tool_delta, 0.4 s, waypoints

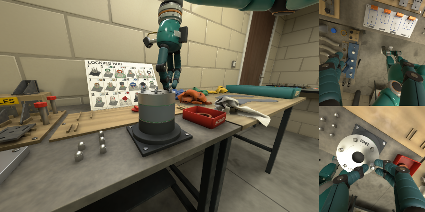R 26 16 313, 0 100 0, 47 0 88, 14, tips 0 -16 146, 12 14 146, -12 15 146. L -460 -245 -171, 0 100 0, 77 0 64, 126, tips 0 75 145, 12 -74 147, -12 -74 147. Base. Head -40 15. Camera 1017, 0 26 97, 100 0 0

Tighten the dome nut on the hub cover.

R498501500500500392504t500498500i500503500m500501500 B500500500
